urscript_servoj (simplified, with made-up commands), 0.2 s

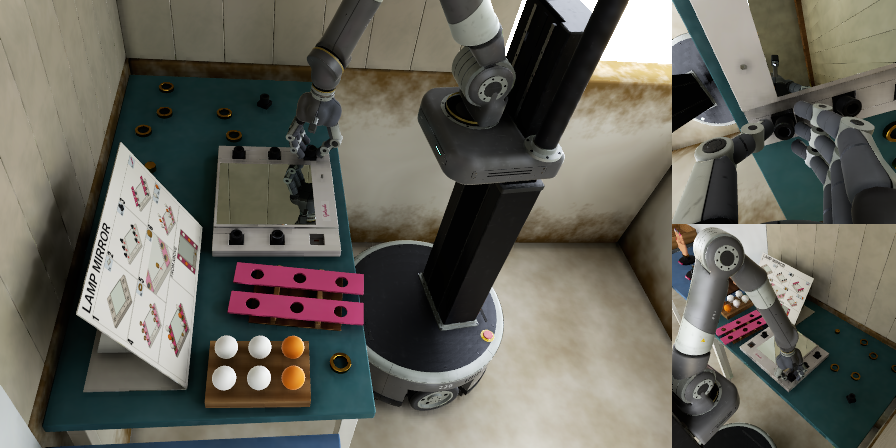R joints 1 25 -18 137 20 19 -20, 417 -122 899, 6 -4 -100, 90 -44 7, 27, tips 0 -26 176, 30 21 178, 0 25 179, -30 22 178. Torso joints 812. Base. Camera 731 1059 1923, -23 -64 -73, -97 22 11
servoj([0.0202, 0.4406, -0.3197, 2.3928, 0.3567, 0.3277, -0.3536])
rq_move(209)
set_thumb([0.000, -0.026, 0.176])
set_index([0.030, 0.021, 0.178])
set_middle([0.000, 0.025, 0.179])
set_ring([-0.030, 0.022, 0.178])
set_torso([0.812])
set_base([0.000, 0.000, 0.0000])

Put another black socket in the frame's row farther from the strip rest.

servoj([0.0002, 0.4402, -0.3426, 2.3776, 0.3285, 0.3704, -0.3466])
rq_move(199)
set_thumb([0.000, -0.029, 0.176])
set_index([0.030, 0.025, 0.178])
set_middle([0.000, 0.028, 0.179])
set_ring([-0.030, 0.025, 0.178])
set_base([0.000, 0.000, -0.0004])
